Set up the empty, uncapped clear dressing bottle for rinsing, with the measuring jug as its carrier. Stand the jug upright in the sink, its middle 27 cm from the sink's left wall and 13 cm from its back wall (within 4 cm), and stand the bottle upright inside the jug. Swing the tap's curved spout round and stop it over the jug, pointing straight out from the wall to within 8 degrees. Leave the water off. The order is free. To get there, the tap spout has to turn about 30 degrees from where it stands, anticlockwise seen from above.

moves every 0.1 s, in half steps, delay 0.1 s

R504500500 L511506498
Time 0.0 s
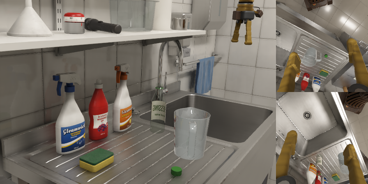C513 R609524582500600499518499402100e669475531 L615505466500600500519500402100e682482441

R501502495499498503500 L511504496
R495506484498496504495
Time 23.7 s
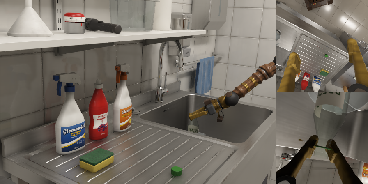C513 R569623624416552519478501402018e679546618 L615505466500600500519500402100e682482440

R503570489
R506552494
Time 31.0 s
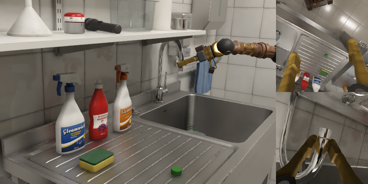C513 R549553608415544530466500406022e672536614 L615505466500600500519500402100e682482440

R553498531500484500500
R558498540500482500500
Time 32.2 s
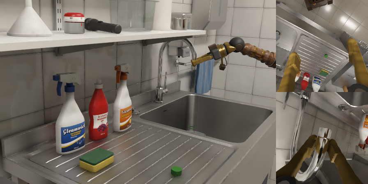C513 R567553622411544508490500400022e691552621 L615505465500600500519500402100e682482440

R505498501500500500500
hold
hold
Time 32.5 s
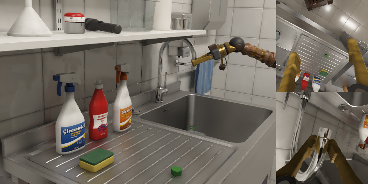C513 R567553622411544508491500400022e691553621 L615505466500600500519500402100e682482440

hold
R504498500500500500530
hold
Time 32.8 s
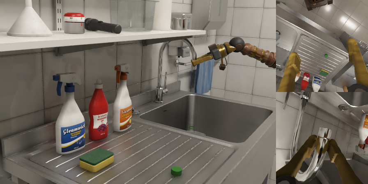C513 R567553622411544508491500400022e691553621 L615505466500600500519500402100e682482440

hold
hold
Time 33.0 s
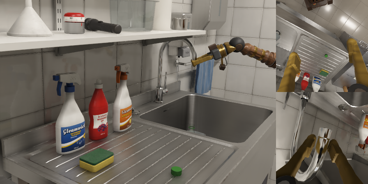C513 R567553622411544508491500400035e691553621 L615505466500600500519500402100e682482440

R504498500500500500505
R509498499500502500500
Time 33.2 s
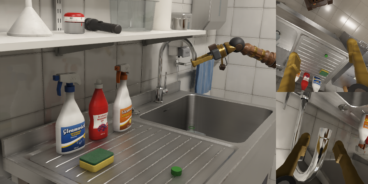C513 R567553622411544508491500400052e691553621 L615505466500600500519500402100e682482440

R518498499500502500511
R537498492
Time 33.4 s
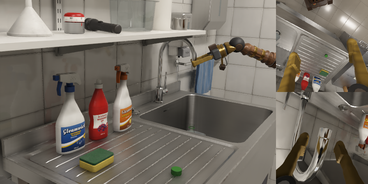C513 R567553623411544509490500400056e692553621 L615505466500600500519500402100e682482440

R557498487500500500518
R579496481
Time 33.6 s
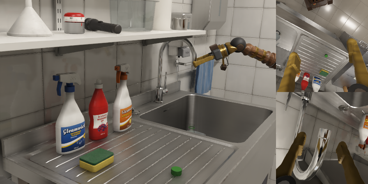C513 R569553622411544509490500401067e693554621 L615505466500600500519500402100e682482440

R595498477500500500519
R597498476
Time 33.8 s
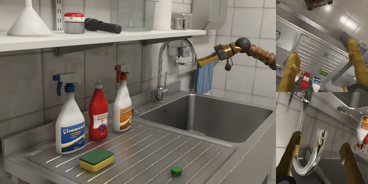C513 R575553621411544509490500401084e697559621 L615505466500600500519500402100e682482440

R589500478500500500506
R569498483
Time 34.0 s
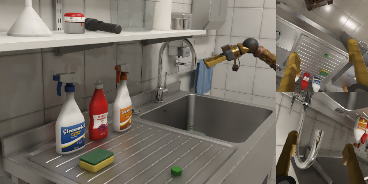C513 R584553619411544510489500401096e703564620 L615505466500600500519500402100e682482440

R547500489
R526498494
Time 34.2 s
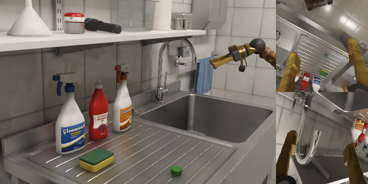C513 R590553617411544510489501401100e707568620 L615505466500600500519500402100e682482440

hold
R507498500
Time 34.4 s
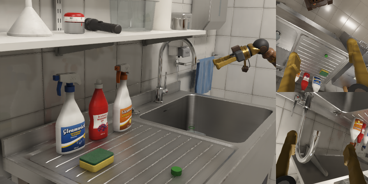C513 R592553616411544510489501401100e709570619 L615505466500600500519500402100e682482440

hold
hold
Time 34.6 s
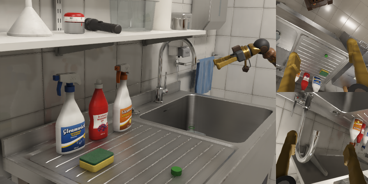C513 R593553616411544510489501401100e709570619 L615505466500600500519500402100e682482440

hold
hold
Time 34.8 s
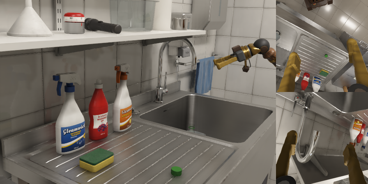C513 R593553616411544510489501401100e709570619 L615505466500600500519500402100e682482440

hold
hold
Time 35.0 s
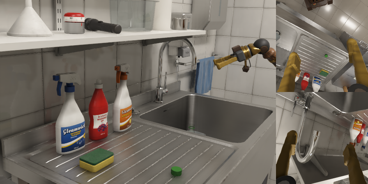C513 R593553616411544510489501401100e709570619 L615505466500600500519500402100e682482440

hold
hold
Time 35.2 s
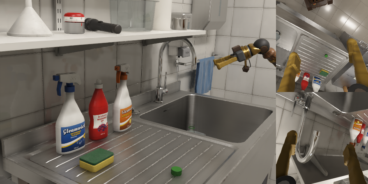C513 R593553616411544510489501401100e709570619 L615505466500600500519500402100e682482440

hold
hold
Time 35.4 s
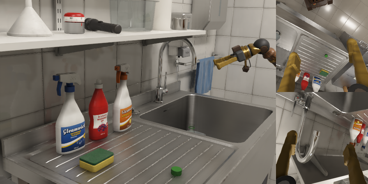C513 R593553616411544510489501401100e709570619 L615505466500600500519500402100e682482440

done
